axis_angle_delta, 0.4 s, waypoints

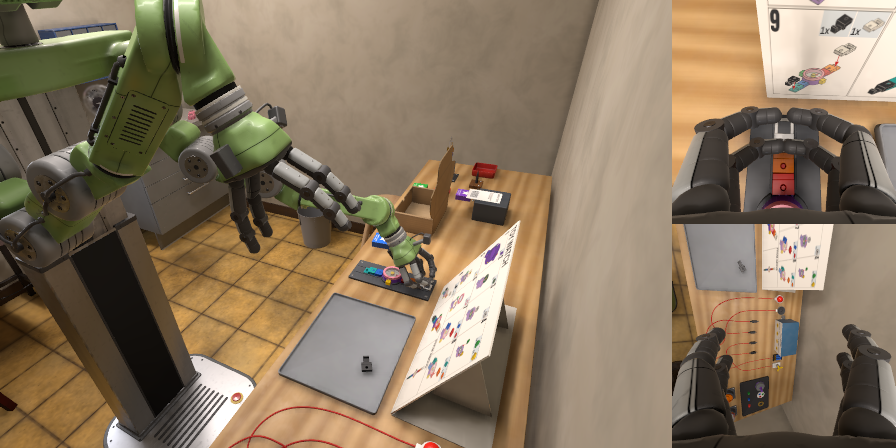R 688 -97 488, 42 11 -90, 90 7 43, 126, tips 18 -74 147, 18 74 147, -18 74 147, -18 -74 147. L 754 390 28, 61 1 -80, 0 -100 -1, 4, tips 18 10 131, 18 -10 130, -18 -6 128, -18 7 128. Base. Camera 933 -438 748, -41 74 -53, 89 46 -5

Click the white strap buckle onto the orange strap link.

right position: 0.8 0.4 -0.4; rotation: -0.45 0.89 0.00 0.4
left position: -0.3 -0.2 0.2; rotation: -0.67 0.61 -0.42 0.7; gripper: 2.6; thumb: 0.0 1.1 0.0; index: 0.0 -1.1 0.0; middle: 0.0 -3.4 0.9; ring: 0.0 3.2 1.0
base: 0.0 0.0 0.0
